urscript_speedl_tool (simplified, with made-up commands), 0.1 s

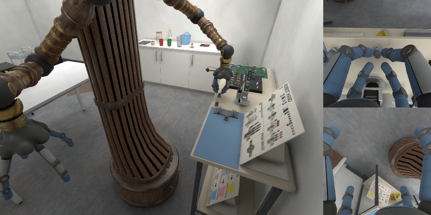R -417 468 359, 0 100 0, 43 0 90, 195, tips 0 -110 179, 109 0 179, 0 109 179, -109 0 179. L 411 607 1100, -1 100 0, -36 0 93, 32, tips 0 25 179, 26 0 179, 0 -26 178, -27 0 179. Base. Camera 1448, -2 56 83, 100 3 0

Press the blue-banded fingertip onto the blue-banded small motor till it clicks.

right: speedl(in_tool([0.000, 0.000, 0.000, 0.00, 0.00, 0.00]), a=5)
right: rq_move(0)
right: set_thumb([0.000, 0.000, 0.000])
right: set_index([0.000, 0.000, 0.000])
right: set_middle([0.000, 0.000, 0.000])
right: set_ring([0.000, 0.000, 0.000])
left: speedl(in_tool([0.001, -0.001, 0.076, -0.03, -0.03, 0.00]), a=5)
left: rq_move(223)
left: set_thumb([0.000, -0.013, 0.000])
left: set_index([-0.010, 0.000, 0.001])
left: set_middle([0.000, 0.000, 0.000])
left: set_ring([0.000, 0.000, 0.000])
set_base([0.000, 0.000, 0.00])
